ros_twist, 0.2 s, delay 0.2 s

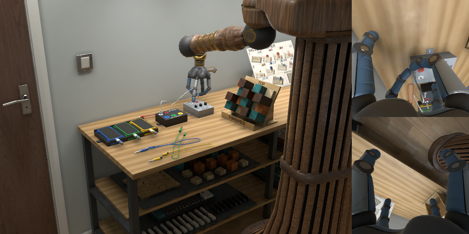R 411 -498 282, 0 0 -100, 0 100 0, 195, tips 0 -110 179, 109 0 179, 0 109 179, -109 0 179. L 809 159 66, -10 7 -99, -62 -78 1, 3, tips 0 10 163, 113 0 178, -2 -12 163, -119 0 176. Base. Camera -1331 1166 938, 85 -34 -39, -38 -93 -1

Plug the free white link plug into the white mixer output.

right_twist: {linear: {x: -0.001, y: 0.005, z: 0.003}, angular: {x: 0.00, y: 0.00, z: 0.00}}
right_gripper: {position: 0.195}
right_thumb: {thumb_x: 0.000, thumb_y: 0.000, thumb_z: 0.000}
right_index: {index_x: 0.000, index_y: 0.000, index_z: 0.000}
right_middle: {middle_x: 0.000, middle_y: 0.000, middle_z: 0.000}
right_ring: {ring_x: 0.000, ring_y: 0.000, ring_z: 0.000}
left_twist: {linear: {x: -0.104, y: 0.144, z: 0.006}, angular: {x: -0.56, y: 0.07, z: 0.42}}
left_gripper: {position: 0.000}
left_thumb: {thumb_x: -0.005, thumb_y: -0.020, thumb_z: -0.015}
left_index: {index_x: 0.000, index_y: 0.000, index_z: 0.000}
left_middle: {middle_x: 0.000, middle_y: 0.030, middle_z: -0.025}
left_ring: {ring_x: 0.000, ring_y: 0.000, ring_z: 0.000}
cmd_vel: {linear: {x: 0.000, y: 0.000}, angular: {z: 0.00}}
